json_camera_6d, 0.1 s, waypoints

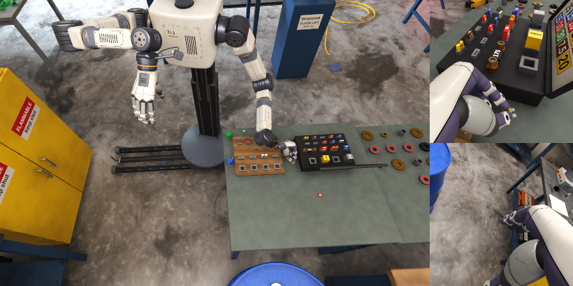R -204 -121 820, 4 50 86, -22 85 -48, 96, tips 15 -12 123, 21 106 124, 4 106 125, -13 107 122, -28 104 102. L 404 85 1210, 40 83 38, -82 51 -26, 0, tips 14 -37 124, 17 -52 125, 7 -44 69, -9 -40 61, -21 -40 55. Base. Camera 2019, -4 -50 -86
{"right": {"position": [-0.204, -0.121, 0.820], "rotation": [0.976, 0.166, -0.142, -0.215, 0.848, -0.484], "gripper": 0.096, "thumb": [0.015, -0.012, 0.123], "index": [0.021, 0.106, 0.124], "middle": [0.004, 0.106, 0.125], "ring": [-0.013, 0.107, 0.122], "little": [-0.028, 0.104, 0.102]}, "left": {"position": [0.404, 0.085, 1.210], "rotation": [0.415, 0.208, -0.885, -0.816, 0.515, -0.262], "gripper": 0.000, "thumb": [0.014, -0.037, 0.124], "index": [0.017, -0.052, 0.125], "middle": [0.007, -0.044, 0.069], "ring": [-0.009, -0.040, 0.061], "little": [-0.021, -0.040, 0.055]}, "base": [0.000, 0.000, 0.000]}

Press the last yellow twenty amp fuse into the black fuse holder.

{"right": {"position": [-0.205, -0.122, 0.819], "rotation": [0.976, 0.167, -0.142, -0.215, 0.848, -0.484], "gripper": 0.096, "thumb": [0.015, -0.012, 0.123], "index": [0.021, 0.106, 0.124], "middle": [0.004, 0.106, 0.125], "ring": [-0.013, 0.107, 0.122], "little": [-0.028, 0.104, 0.102]}, "left": {"position": [0.404, 0.082, 1.204], "rotation": [0.418, 0.209, -0.884, -0.817, 0.512, -0.265], "gripper": 0.000, "thumb": [0.015, -0.043, 0.122], "index": [0.018, -0.047, 0.123], "middle": [0.007, -0.044, 0.067], "ring": [-0.010, -0.040, 0.058], "little": [-0.021, -0.040, 0.053]}, "base": [0.000, 0.000, 0.000]}
